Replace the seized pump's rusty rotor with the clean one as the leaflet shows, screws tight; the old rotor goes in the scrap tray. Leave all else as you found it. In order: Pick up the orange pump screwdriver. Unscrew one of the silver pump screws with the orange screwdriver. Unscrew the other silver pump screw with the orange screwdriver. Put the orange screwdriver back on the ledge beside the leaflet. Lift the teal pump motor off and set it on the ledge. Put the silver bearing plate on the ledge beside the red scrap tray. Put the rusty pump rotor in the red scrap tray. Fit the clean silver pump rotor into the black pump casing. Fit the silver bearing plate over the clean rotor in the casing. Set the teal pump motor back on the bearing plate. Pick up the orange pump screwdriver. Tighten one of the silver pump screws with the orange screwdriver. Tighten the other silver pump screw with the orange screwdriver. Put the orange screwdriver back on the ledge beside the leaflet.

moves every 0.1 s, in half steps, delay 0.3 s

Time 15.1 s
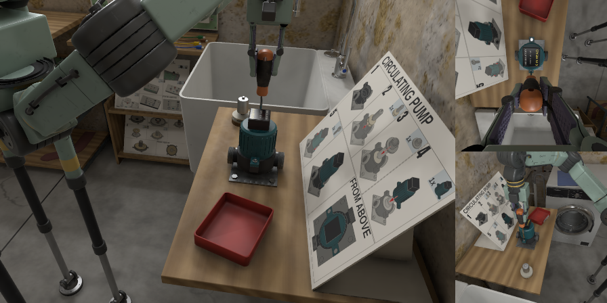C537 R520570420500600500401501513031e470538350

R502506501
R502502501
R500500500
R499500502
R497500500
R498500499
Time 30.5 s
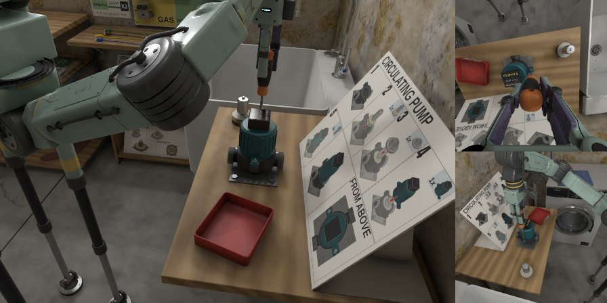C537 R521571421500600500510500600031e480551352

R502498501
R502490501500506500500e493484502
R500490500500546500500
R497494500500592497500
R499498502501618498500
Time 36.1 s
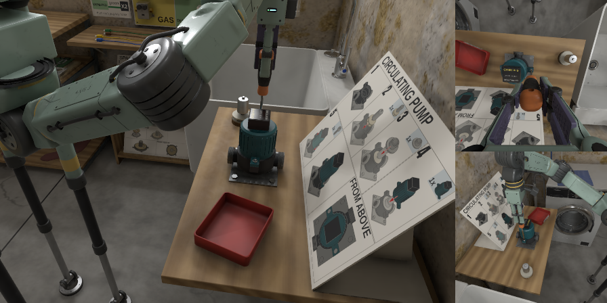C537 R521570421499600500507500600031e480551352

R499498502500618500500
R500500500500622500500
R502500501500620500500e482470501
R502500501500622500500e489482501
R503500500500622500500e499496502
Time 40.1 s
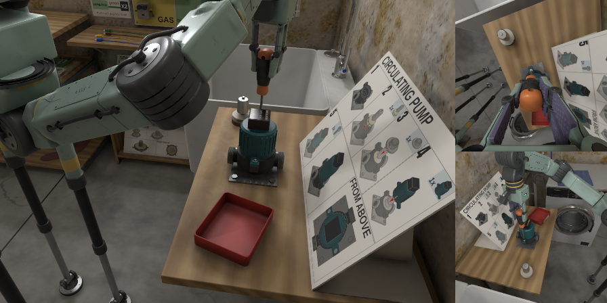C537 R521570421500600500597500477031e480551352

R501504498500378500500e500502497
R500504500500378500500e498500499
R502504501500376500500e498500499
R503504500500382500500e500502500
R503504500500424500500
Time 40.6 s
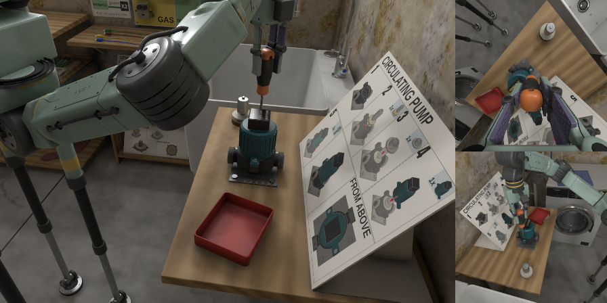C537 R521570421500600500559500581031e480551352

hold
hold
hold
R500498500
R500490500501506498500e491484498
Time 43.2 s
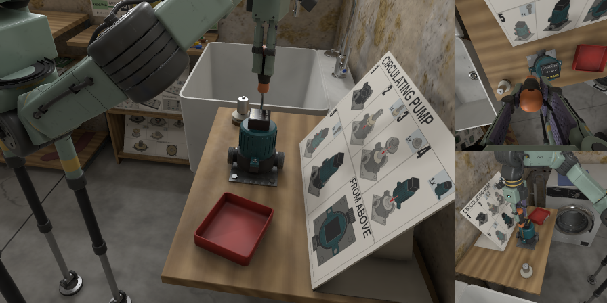C537 R521569421500600500443500418031e473541352

R500500500500612500500
R500506500500572500500
R500512500500524500500
R500510500500458500500
R502506501500408500500e525538494
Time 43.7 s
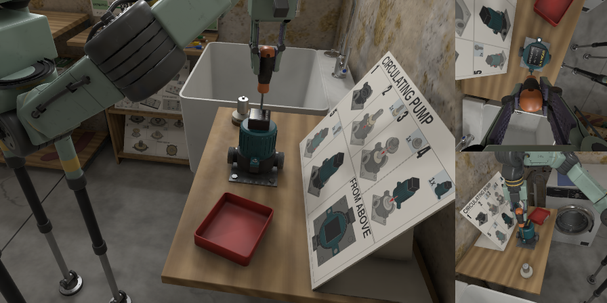C537 R521569421500600500400500507031e471538352

R502504501500382500500
R502504501500376500500e523534500
R502504501503376500500
R502504501503378500500
R502504501502376501500
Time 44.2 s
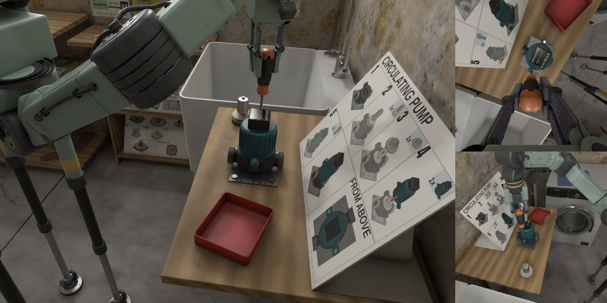C537 R521570421500600499413499451031e476545352

R502504501502376501500e514524501
R499504502500378500500e504512498
R499504502503376500500e501506496
R500504500502376501500e500504497
R500504500502376501500e500502497
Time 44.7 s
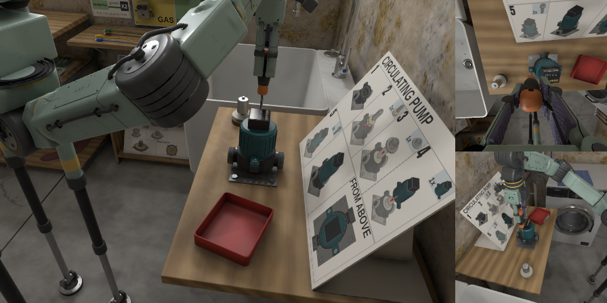C537 R521570421500600499503499400031e480550353

R500504500500376500500e500502497
R500504500500378500500e501502498
R500504500500378500500e501504498
R500504500500376500500e500502497
R500504500500376500500e500502497
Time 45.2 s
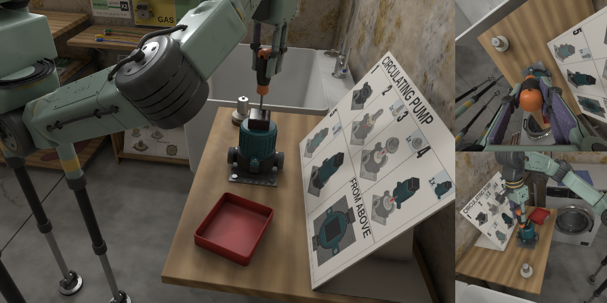C537 R521570421500600500594500466031e480550352

R501504498500376500500e500502497
R501504498500374500500e500502497
R501504498500378500500e500502497
R502504501500378500500e500502500
R502504501500386500500e500502500
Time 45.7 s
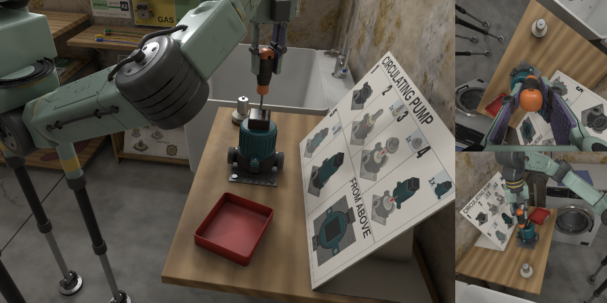C537 R521570421500600500574500567031e480551352

R502504501500424500500
R503504500501466498500
hold
hold
R502498501e494492498
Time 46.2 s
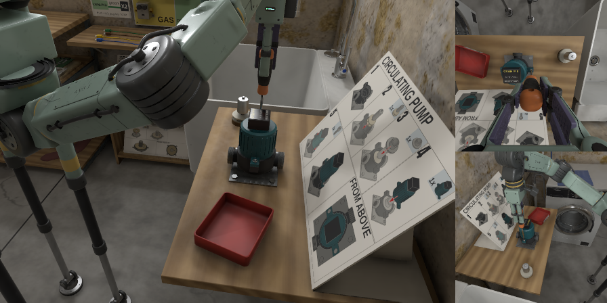C537 R521570421499600500508500600031e480551353

R500490500501508498500e490484497
R500490500501548498500e484474498
R497494500500592497500
R499498502500616500500
R499498502500620500500
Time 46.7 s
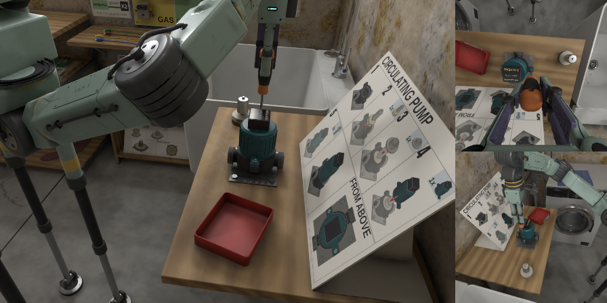C537 R521569421500600500512500599031e478548352

R500500500500620500500e482472501
R500500500500620500500e490484500
R503500500502622501500e503502500
R503500500500622500500e502502501
R502500501500620500500e500500500
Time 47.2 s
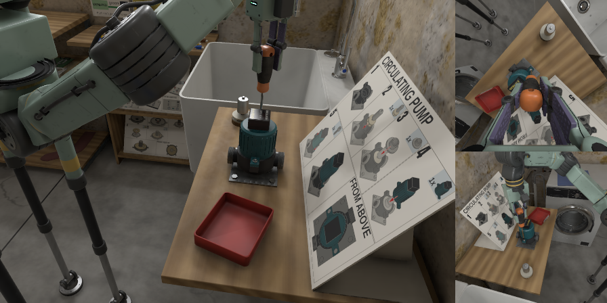C537 R521569421500600500591500541031e473540352

R500498500500620500500e500500500
R500498500500620500500e497496500
R501500498500620500500e500500500
R501500498500622500500e503504500
R500500500500620500500e502502501
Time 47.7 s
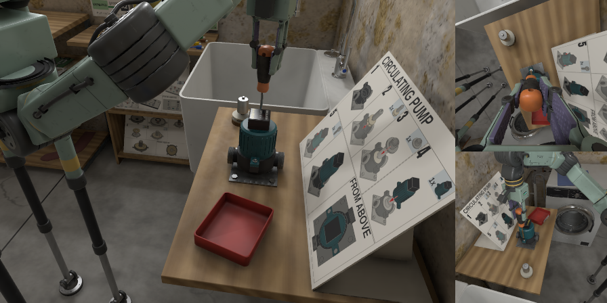C537 R521569421500600500579500439031e473540352

R500500500500620500500e502502501
R500500500500620500500e497494500
R500500497500622500500e500500497
R500500497499622502500e499496502
R498498499500620500500e500500500
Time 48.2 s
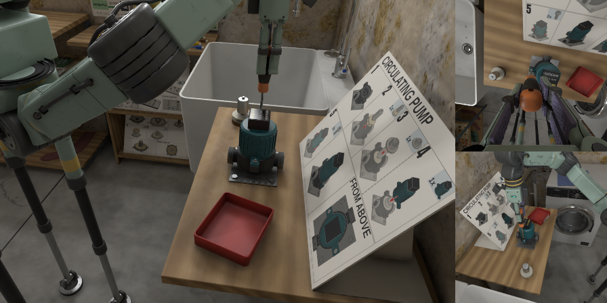C537 R521569421500600500483500401031e473541352

R500498500500620500500e504504501
R500500500500622500500e497496500
R500502500499614502500
R498506499500574500500
R497510500500522500500
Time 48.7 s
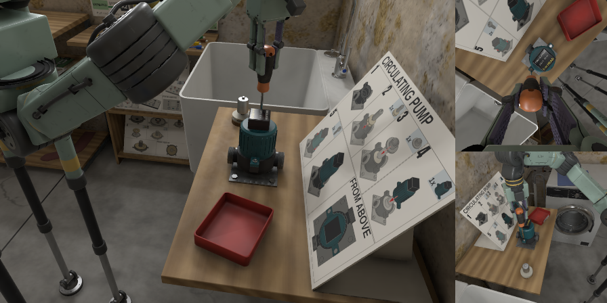C537 R521569421500600500405500469031e473540352

R500510500500456500500
R502506501500408500500e527538496
R502504501500384500500
R502504501500378500500e521534499
R503504500502376501500
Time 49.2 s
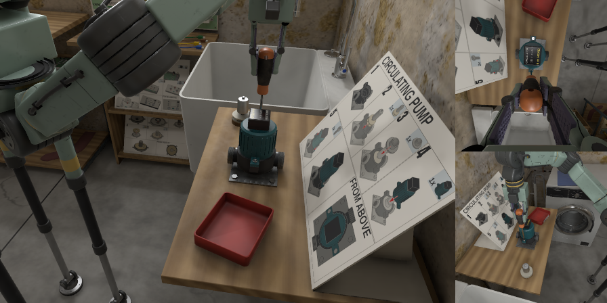C537 R521570421500600500402500480031e473541351

R502504501502378501500
R502504501502376501500
R500504500503378500500e514522501
R500504500503376500500e505512497
R500504500502376501500e502508497
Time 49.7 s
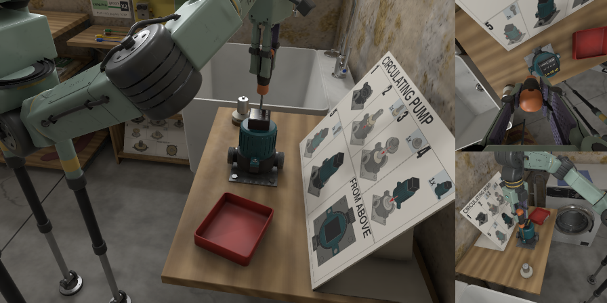C537 R521570421500600499470499404031e479549352

R499504502500376500500e501504498
R499504502500376500500e500502497
R500504500500376500500e500502497
R500504500502376501500e501502498
R500504500502376501500e500502497
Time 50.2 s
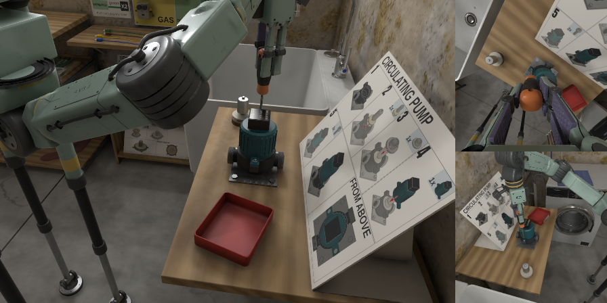C537 R521570421500600500562500422031e480550352

R500504500500376500500e500502500
R500504500500376500500e501506498
R501504498500378500500e501502498
R501504498500378500500e500498500
R500504500500376500500e500500500
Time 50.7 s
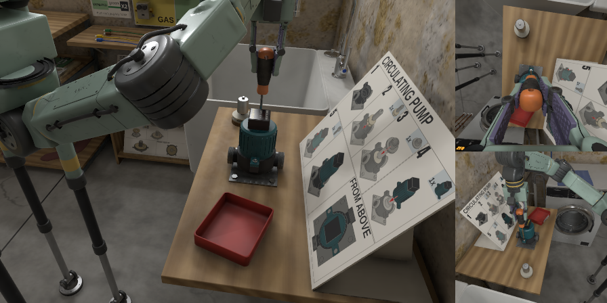C537 R521570421500600500595500530031e480551352

R502504501500374500500e500502500
R502504501500384500500e500500500
R503504500500426500500
R502504501500470500500
hold
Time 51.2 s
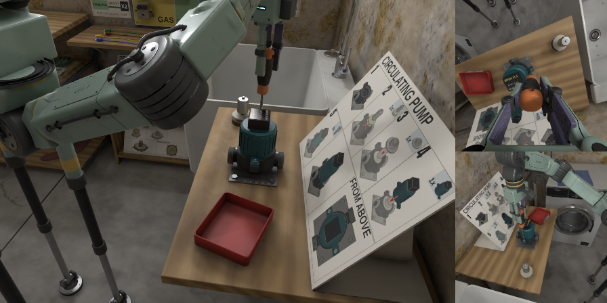C537 R521570421500600500529500596031e479550352

R500504500
R501502498
R501492498e494488501
R503482502500506500500e491478505
R504482514501544498500e490470513
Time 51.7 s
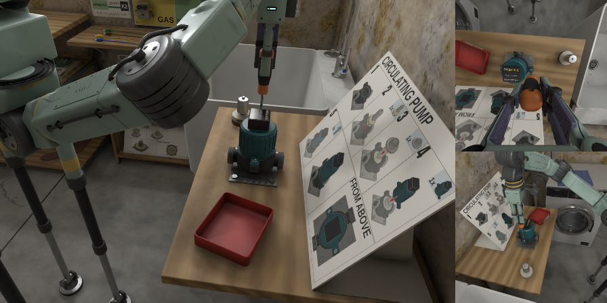C537 R521570421500600500507500600031e480551352

R507492526500584500500e489466520
R512502527500606500500
R514506524500612500500
R515506517500616497500
R515506510501616498500e500492513
